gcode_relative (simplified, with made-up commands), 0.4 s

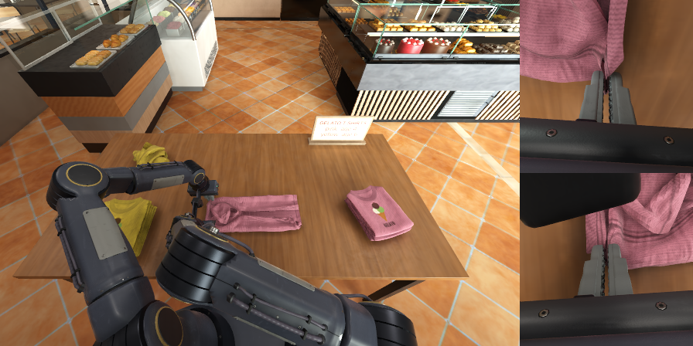R 435 207 833, 49 -7 -87, 0 -100 8, 4. L 573 216 832, 19 -8 -98, -1 100 -9, 5. Base. Head 0 49. Camera 52 3 1592, 66 0 -75, 0 -100 0

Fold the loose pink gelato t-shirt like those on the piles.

T1 G91 G1 X0.9 Y-35.3 Z35.2 A0.8 B0.0 C0.0 S2.4
T2 G91 G1 X1.1 Y-35.7 Z35.2 A0.7 B-0.3 C0.0 S6.5
